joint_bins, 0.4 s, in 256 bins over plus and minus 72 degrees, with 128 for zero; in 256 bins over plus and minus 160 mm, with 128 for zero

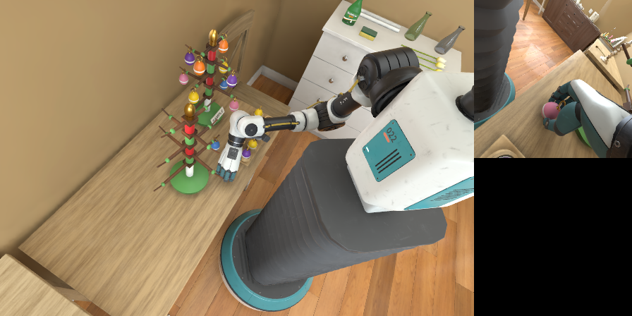R joints -17 23 109 56 -74 -66, 285 -229 30, 0 2 -100, 36 93 2, 33, tips 15 22 124, 21 70 126, 4 70 125, -12 64 122, -28 66 109. Torso joints 448. Base. Camera 468 216 904, -21 -50 -84, -98 14 16

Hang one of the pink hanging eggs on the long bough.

127 130 132 129 127 132 46 128 129 127 128 128 128 128 128 128 128 128 128 128 128 128 128 128 128 128
